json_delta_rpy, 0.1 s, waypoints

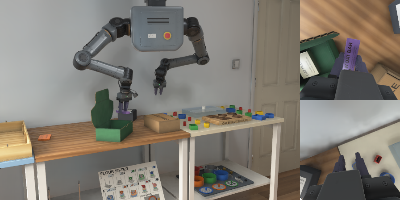R 371 -69 189, 56 4 -83, 11 -99 3, 30. L 16 227 129, 16 12 -98, 62 -78 0, 33. Base. Camera -1943 304 515, 98 -13 -16, -13 -99 -2

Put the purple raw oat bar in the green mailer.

{"right": {"position": {"x": 0.2, "y": 0.0, "z": 0.5}}, "left": {"position": {"x": -29.1, "y": 12.3, "z": -4.0}, "rotation": {"roll": 0.4, "pitch": -0.1, "yaw": 7.8}, "grip": 0.33}, "base": {"forward": -0.2, "left": 0.0, "turn_left": 0.0}}
